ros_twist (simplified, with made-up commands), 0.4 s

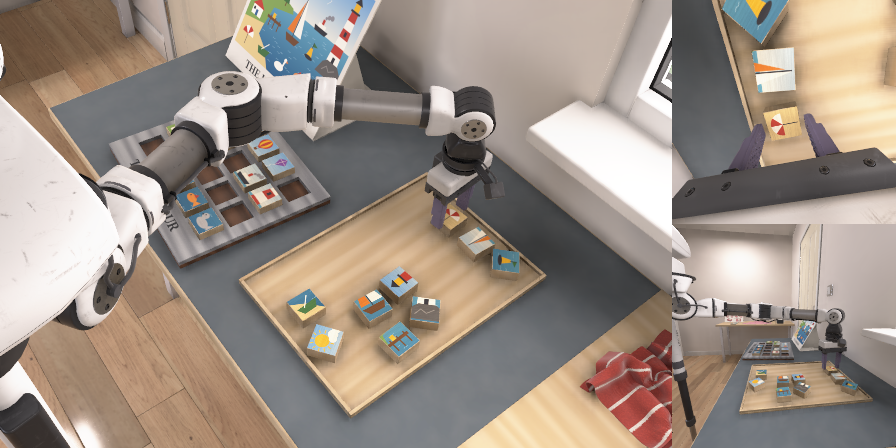R 843 -125 41, 0 0 -100, -100 4 0, 55. Base. Camera 100 -552 982, 47 44 -76, 71 -71 3

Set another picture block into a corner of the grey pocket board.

twist: {linear: {x: -0.001, y: 0.001, z: -0.020}, angular: {x: 0.00, y: 0.00, z: 0.00}}
gripper: {position: 0.034}
cmd_vel: {linear: {x: 0.000, y: 0.000}, angular: {z: 0.000}}
